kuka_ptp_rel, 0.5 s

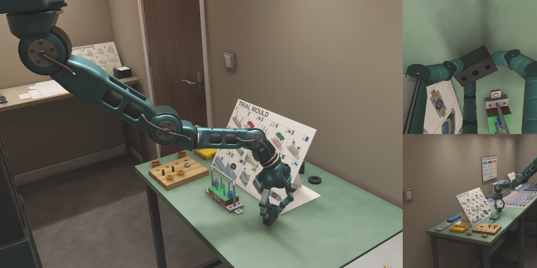R joints 15 42 37 -19 -46 -151, 609 -172 56, -7 0 -100, -82 58 5, 38, tips 0 -18 152, 36 21 152, -19 11 152. Torso joints 831. Base. Camera -3 -961 746, 40 83 -39, 88 -46 -7

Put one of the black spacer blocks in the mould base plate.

PTP_REL {A1 0.00, A2 -0.67, A3 2.34, A4 0.50, A5 -1.57, A6 -0.74}
GRIP(22.3)
SET_thumb({thumb_x -1.0, thumb_y 6.2, thumb_z -4.1})
SET_index({index_x -8.4, index_y -4.9, index_z -4.2})
SET_middle({middle_x 6.1, middle_y -5.1, middle_z -6.6})
